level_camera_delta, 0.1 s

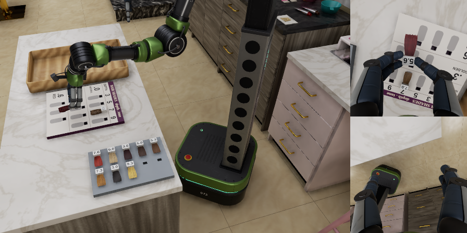R -277 747 1748, -2 100 0, -10 0 99, 126, tips 0 -75 146, 12 74 147, -12 74 147. L -401 746 917, -24 95 -20, -50 6 87, 22, tips 0 19 145, 12 -19 146, -12 -19 146. Base. Camera 845, 0 67 75, 100 0 0

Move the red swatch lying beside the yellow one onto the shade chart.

R500500500500500500500 L460506531499518499485t500493498i500506498m500506498 B500500500
